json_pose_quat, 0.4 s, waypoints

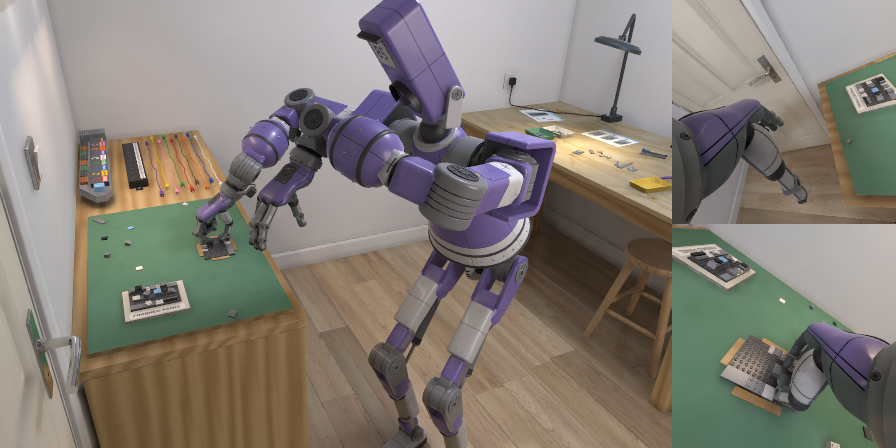R 439 -461 20, 1 3 -100, 91 -42 0, 4, tips 17 33 107, 18 59 109, 7 45 63, -10 43 56. L 532 -39 250, 0 0 -100, -100 0 0, 96, tips 15 12 123, 21 -106 124, 4 -106 125, -13 -107 122. Base. Camera 1119 754 766, -61 -65 -46, -73 68 0
{"right": {"position": [0.439, -0.461, 0.020], "rotation": [0.011, -0.843, -0.537, -0.014], "gripper": 0.004, "thumb": [0.017, 0.033, 0.107], "index": [0.018, 0.059, 0.109], "middle": [0.007, 0.045, 0.063], "ring": [-0.010, 0.043, 0.056]}, "left": {"position": [0.532, -0.039, 0.250], "rotation": [0.000, 0.707, -0.707, 0.000], "gripper": 0.096, "thumb": [0.015, 0.012, 0.123], "index": [0.021, -0.106, 0.124], "middle": [0.004, -0.106, 0.125], "ring": [-0.013, -0.107, 0.122]}, "base": [0.000, 0.000, 0.000]}

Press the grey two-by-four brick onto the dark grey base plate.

{"right": {"position": [0.440, -0.462, 0.018], "rotation": [0.011, -0.843, -0.537, -0.013], "gripper": 0.001, "thumb": [0.018, 0.037, 0.104], "index": [0.019, 0.053, 0.106]}}
